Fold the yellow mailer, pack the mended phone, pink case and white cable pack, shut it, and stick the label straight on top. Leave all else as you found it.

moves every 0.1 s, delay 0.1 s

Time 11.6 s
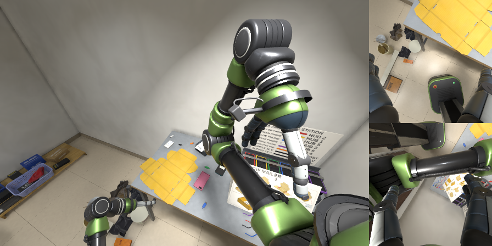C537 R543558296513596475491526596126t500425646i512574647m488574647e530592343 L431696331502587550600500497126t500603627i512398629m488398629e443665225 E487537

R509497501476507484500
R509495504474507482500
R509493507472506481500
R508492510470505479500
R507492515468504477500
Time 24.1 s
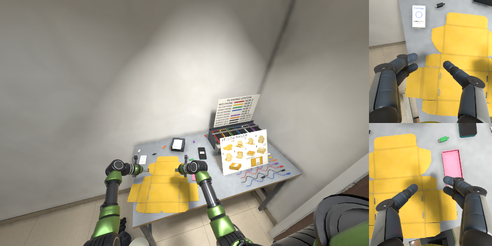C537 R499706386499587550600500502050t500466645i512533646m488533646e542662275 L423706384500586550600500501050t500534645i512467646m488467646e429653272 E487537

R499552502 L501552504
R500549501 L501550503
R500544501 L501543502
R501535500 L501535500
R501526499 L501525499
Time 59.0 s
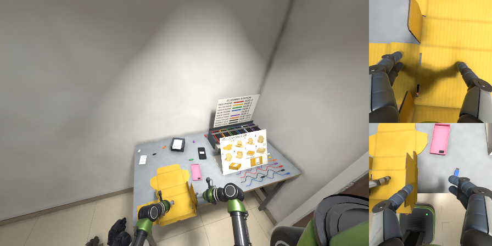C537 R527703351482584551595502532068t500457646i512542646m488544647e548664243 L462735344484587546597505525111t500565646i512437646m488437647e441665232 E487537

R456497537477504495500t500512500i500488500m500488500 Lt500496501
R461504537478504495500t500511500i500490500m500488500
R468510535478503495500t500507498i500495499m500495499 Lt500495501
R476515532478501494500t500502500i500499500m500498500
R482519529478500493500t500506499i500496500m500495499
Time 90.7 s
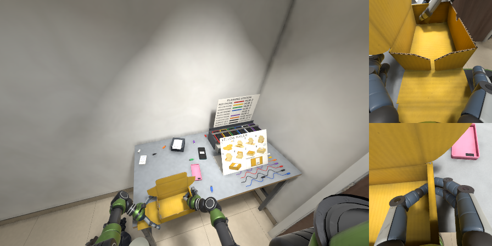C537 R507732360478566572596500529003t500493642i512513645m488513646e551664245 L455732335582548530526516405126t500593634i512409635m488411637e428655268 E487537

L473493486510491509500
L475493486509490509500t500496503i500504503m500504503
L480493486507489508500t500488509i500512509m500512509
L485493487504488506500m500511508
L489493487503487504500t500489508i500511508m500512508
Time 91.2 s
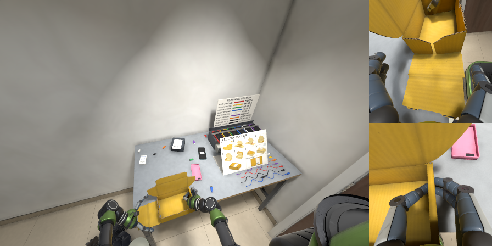C537 R507732360478566572596500529003t500493642i512513645m488513646e551665246 L444730330570553548536532412126t500587638i512414639m488414640e433663248 E487537

Rt500516492i500485494m500483493 L490493487502486503500t500488506i500513506m500513506
Rt500506497i500495498m500494498 L489492483500483502500t500487504i500513504m500513504
Rt500499500i500501500m500501500 L487490479498481501500t500495502i500505502m500504501
Rt500498500i500502500m500502500 L486488476496479500500t500484505i500513504m500512504
R500500498t500497500i500502500m500503500 L486487476495479499500t500497501i500503501m500503501
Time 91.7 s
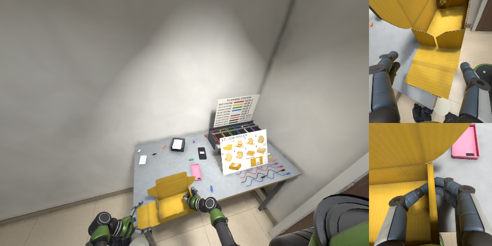C537 R507732360478566571596500529006t500492642i512515645m488515646e551665246 L439726324555556562554533423126t500572646i512429647m488429647e440665233 E487537

R502489495498499499500t500496500i500503500m500503500 L486486476495480499500t500486503i500512503m500512503
R504477490495499498500t500485502i500511501m500511500 L486486477495480499500t500504497i500498498m500499498
R506467484490500497500t500485503m500509500 L486485481494481497500t500502497i500500498m500500498
R507462479486500496500i500507500 L486483488494481494500t500503497i500498498m500499498
R508461476483500495500t500494501i500503500 L485482493493482492500t500498499i500502499m500502499
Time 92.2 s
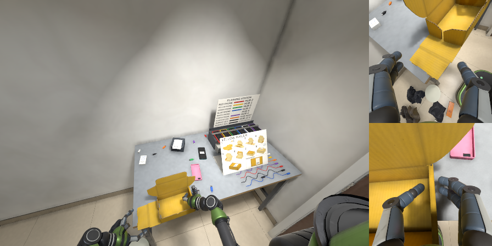C537 R508725356479572566595501530030t500477644i512525646m488524646e551664243 L432720315536561571576526440113t500566646i512435647m488436647e449664219 E487537

R509462474482501494500 L485482495493482491500t500495501i500503500m500503500
R509470470485507494500t500498500 L485482496493483492500t500484503i500512502m500512502
R509480466489514493500 L486481496493483492500t500497500i500502500m500502500
R508487463492518493500 L486481495493483493500t500503499i500499499m500498499
R509489462494520494500 L486481494493483493500
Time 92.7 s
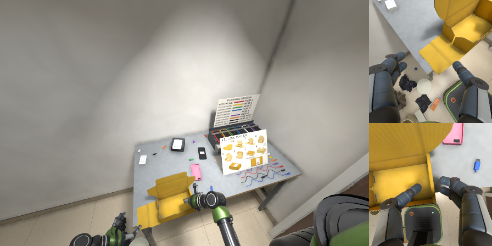C537 R512712342493587549598497518036t500473645i512526646m488526646e555663233 L425712313523565572592509462100t500558647i512441647m488442647e454663216 E487537

R509489463495520494500 L486481495493482494500i500497499
R509490463495521494500 L487482496494482495500
R508490464495521494500 L491487498496487497500
R508491466495520494500
R505493476496514496500
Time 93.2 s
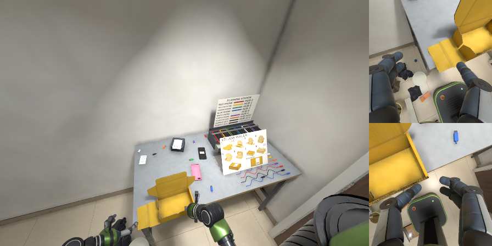C537 R515708328513590542599490491036t500473645i512526646m488526646e562660226 L420706311513570571598500482107t500563646i512438647m488438646e456663215 E487537

R503497487498507498500
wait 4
L500499499
hold
R500500499
hold
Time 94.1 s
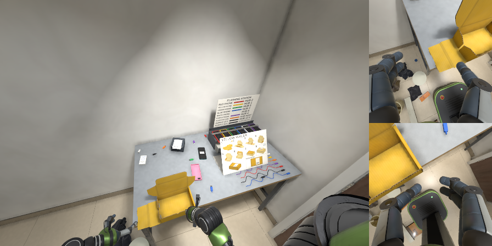C537 R516708323519590539598487482036t500473645i512526646m488526646e567658224 L419705311512570571599500483107t500563646i512438647m488438646e456663215 E487537

hold
B500498504
B499493514
B497485529
B496477544
B495471556
B495467565
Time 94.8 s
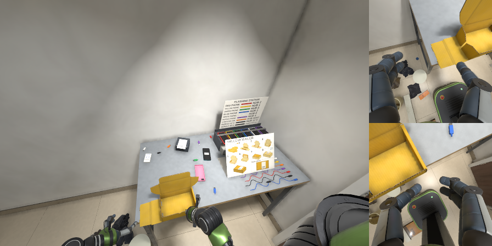C537 R517707323519590539598487482036t500473645i512526646m488526646e570658225 L420706312512570571598500483107t500563646i512438647m488438646e460662214 E487537

B495464571
B495463573
B495464571
B496467566
B496472557
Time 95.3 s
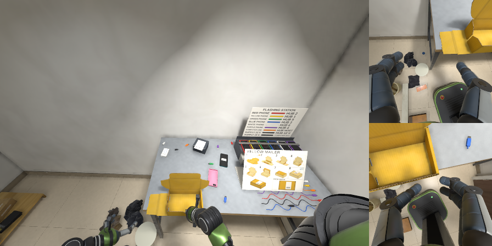C537 R516708323519590539598487483036t500473645i512526646m488526646e567658224 L419705312512570571598500483107t500563646i512438647m488438646e456663215 E487537

B496478544
B497485530
B499493515
hold
hold
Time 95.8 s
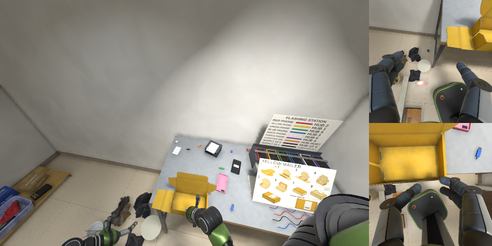C537 R516708323519590539598487482036t500473645i512526646m488526646e566658224 L419705311512570571599501483107t500563646i512438647m488438646e455663215 E487537

hold
hold
hold
R503506518 L507516511503500500500
R504512537 L512533522506501500500
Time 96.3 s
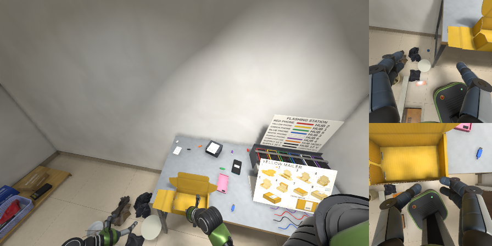C537 R517708323519590539598487482036t500473645i512526646m488526646e567658224 L419706311512570571598500483107t500563646i512438647m488438646e457663215 E487537

R505518552 L516547531508501500500
R505523552499500500500 L516551533509501500500
R504534539 L517552534509501500500
R503545522 L518551532509502500500
R502549508 L518550527511503502500
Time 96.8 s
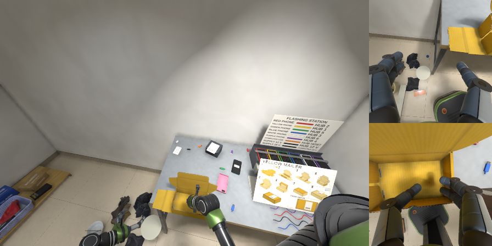C537 R519716341519591538598487483036t500473645i512526646m488526646e556663236 L425723323513562577598502482107t500563646i512438647m488438646e451664217 E487537

R501545501 L517547520513504504500
R500534498 L512533511511503504500
R500524499 L506517504506502503500
R500517499 L502505501
R500512499
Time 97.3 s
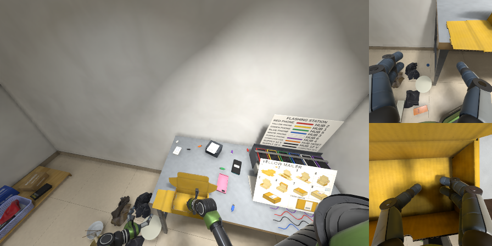C537 R519733343519591538598487483036t500473645i512526646m488526646e555664239 L431740332515550585597509478107t500563646i512438647m488438646e444665226 E487537

R502511498t500498501
R503510498t500497502
Rt500495503
hold
Rt500494504m500500501
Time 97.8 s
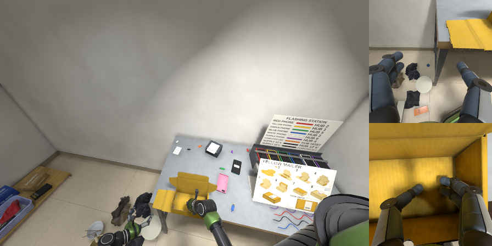C537 R518735344518590539598489483032t500476644i512526646m488526646e555664240 L431740333515550585597509478107t500563646i512438647m488438646e444665227 E487537

Rt500493504
Rt500492503
Rt500491503
Rt500490503 L501500502
Rt500490503
Rt500489503
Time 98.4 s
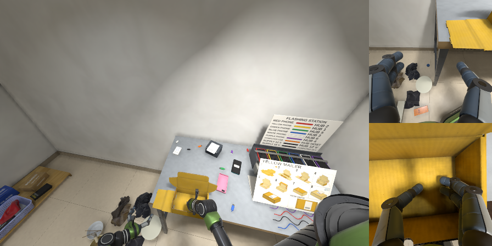C537 R518734344517590539598489483033t500476645i512526646m488526647e555664240 L431740333515550585597509478107t500563646i512438647m488438646e444665227 E487537

hold
Rt500488503
Rt500488503
Rt500487503
L502501507501500500500
Rt500487503 L504503518503500499500
Rt500486503 L507502528505500499500
L510500532505500499500
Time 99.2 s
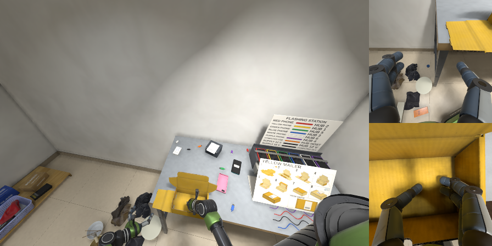C537 R518734344517590539598489483034t500475645i512526646m488526647e554664240 L432740335515549586597509478107t500563646i512438647m488438646e442665229 E487537

Rt500486503 L511492527
Rt500485503 L513482517500501500500
L514473509497503499500
L516470505495505497500
Rt500484503 L518470507493508497500t500498500i500502500m500503500
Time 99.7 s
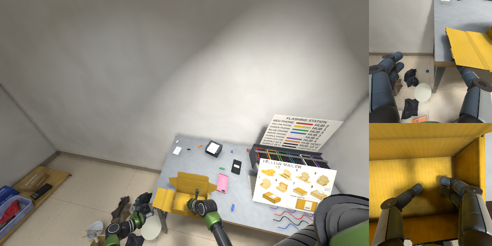C537 R518734344517590539598489483034t500475645i512526646m488526647e555664240 L436736345516546587597509477107t500563646i512438647m488438646e441665232 E487537

L521474511492510497500t500492501i500507501m500508501
Rt500484503 L523477516492511497500t500483502i500514502m500515502
L525480518492511497500t500471500i500523501m500523501
Rt500483503 L525481520492508497500t500467496i500527499m500526499
L526484521491505498500t500509498i500495499m500494499
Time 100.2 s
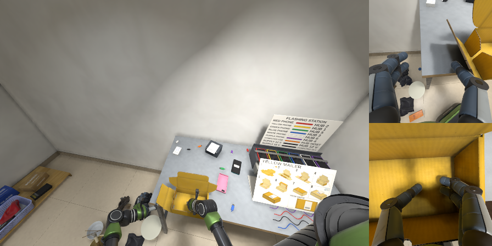C537 R518734344517590539598489483035t500474645i512526646m488526647e554664240 L445725349530554579593502464078t500547647i512451648m488452648e440665235 E487537

L527486521492501497500t500511499i500495499m500494499
L529488520492497497500t500513500i500495499m500495499
Rt500482504 L531490517493493496500t500506499i500500499m500500499
L532492516494489496500
L534494512494486495500t500501500i500501500m500501500
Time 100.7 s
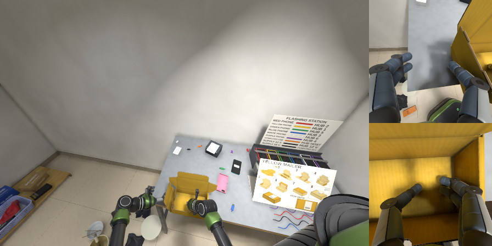C537 R518734344517590539598489483035t500474645i512526646m488526647e554664240 L457719357533562572593494463072t500546646i512456647m488456646e439664242 E487537

L535497507494484494500t500490500i500507500m500507500
Rt500481503 L536499502495482494500t500477498i500515499m500516499
L536501498495481495500t500468493i500523496m500524496
L530501497496484496500t500501500i500499500m500499500
Rt500481502 L518501498498490498500t500514502
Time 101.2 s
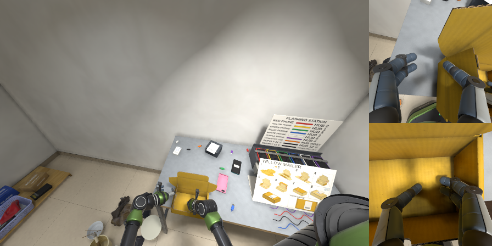C537 R518734344517590539598489483035t500474646i512526646m488526647e554664240 L472717359520566572598484487042t500528644i512469646m488469645e441665238 E487537

Lt500523504
Lt500517502
Rt500481502 Lt500515500
Lt500512500
Rt500480502
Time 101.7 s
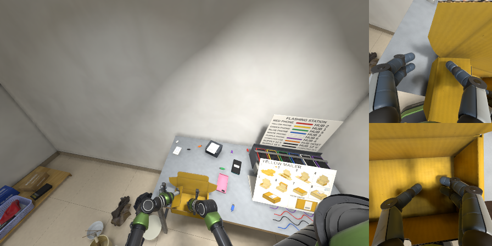C537 R519734344517590539598489483035t500474645i512526646m488526647e554664240 L476717359515567573598482496065t500543646i512461647m488461646e442665236 E487537

hold
Lt500503500
Lt500501500
Lt500500499
Rt500481503 Lt500499500
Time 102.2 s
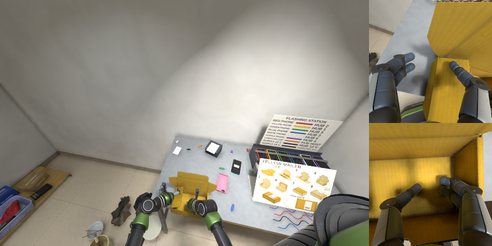C537 R518734344517590539598489483036t500473645i512526646m488526647e554664240 L476717359515567573598482496068t500546646i512461647m488461646e442665235 E487537

Lt500498500
L500502501t500501500i500502500m500502500
L505504501499503498500t500490500i500505500m500505500
L512507501499507494500t500489500
L518511501499510491500t500498500i500501500m500501500
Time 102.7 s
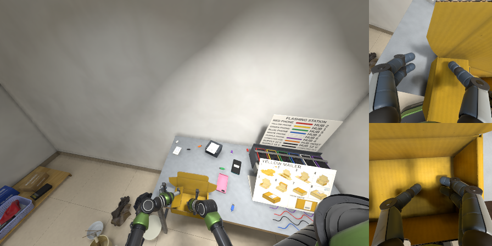C537 R518734344517590539598489483036t500473645i512526646m488526647e554664240 L477717359517567572598480495061t500542645i512463647m488463646e442665237 E487537

L521513501498511490500t500492499i500508499m500508499
L520513500498509496500t500484496i500516497m500516497
L518513500499506505500t500478494i500520496m500520496
L513515500500503513500t500479494i500519496m500519496
L508517500500501517500t500504503i500497502m500496502
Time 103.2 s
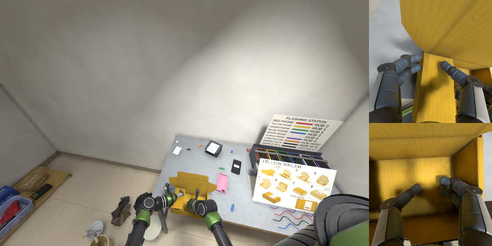C537 R518734344517590539598489483036t500473645i512526646m488526647e554664240 L485722359529567569596476483026t500521642i512480644m488475644e443664242 E487537

Rt500480503 L505520500500501517500t500507504i500496502m500499502
R500511499 L503523500501501517500t500504503i500500501m500503500
L500524500501500517500
L498519501502500517500t500495499i500508499m500507499
L498514500502500514500t500495499i500509498m500506499
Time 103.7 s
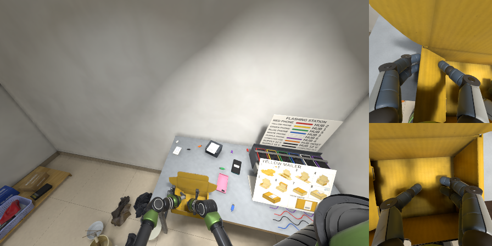C537 R518734344517590539598489482036t500473645i512526646m488526647e554664240 L486729359512570570598501483030t500522644i512475646m488474646e444664243 E487537

L498509500t500495499i500510498m500506499
Rt500479503 L497504501499500499500t500494499i500511498m500506499
L495502501497500491500t500494498i500512497m500506499
L493501501497500487500t500493498i500513497m500507499
L492500502497500487500t500492498i500512497m500507499
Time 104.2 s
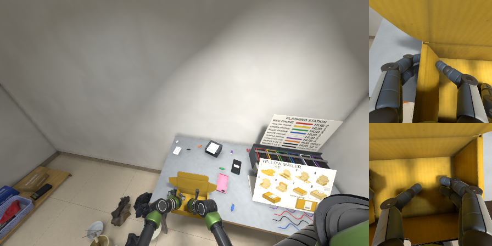C537 R518734344517590539598489483036t500473646i512526646m488526647e554664240 L485731359508570571598506483022t500518643i512479646m488479645e444664243 E487537

L493498502498500489500t500491497i500511497m500507498
L495496502499500491500t500490497m500507499
Lt500488496i500509497m500507498
L498497501500500497500t500488495i500510497m500507498
Lt500487495i500511497m500509498
